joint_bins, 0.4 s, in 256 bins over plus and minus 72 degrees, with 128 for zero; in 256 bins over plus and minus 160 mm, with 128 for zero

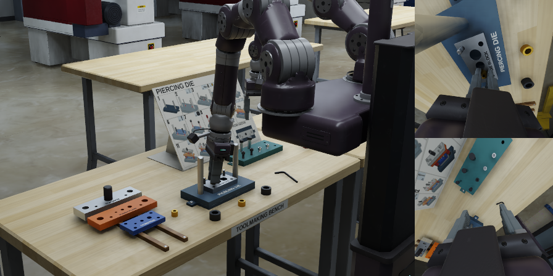R joints 2 52 -2 112 0 19 40, 451 -203 184, 0 0 -100, -67 -74 0, 70. L joints -23 42 56 71 -35 12 -64, 394 77 59, 6 10 -99, -86 51 0, 15. Torso joints 915. Base. Camera -681 1221 736, 66 -68 -33, -72 -69 0

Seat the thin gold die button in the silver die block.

128 128 128 128 128 128 128 190 135 147 92 154 172 118 77 0 128 128 128 128
